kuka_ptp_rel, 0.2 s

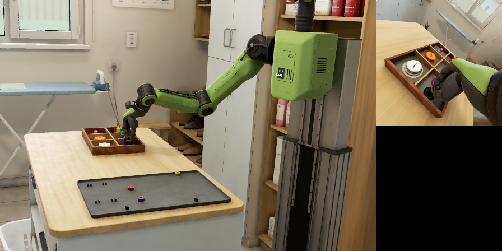R joints 15 39 90 -105 84, 454 -510 65, 0 -1 -100, -8 -100 1, 11, tips 15 32 124, 23 60 126, 6 56 125, -10 43 56. Torso joints 776. Base. Camera 1434 1067 574, -61 -75 -24, -78 62 5

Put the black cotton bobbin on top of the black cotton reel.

PTP_REL {A1 0.25, A2 0.14, A3 0.68, A4 -1.06, A5 0.42}
GRIP(0.0)
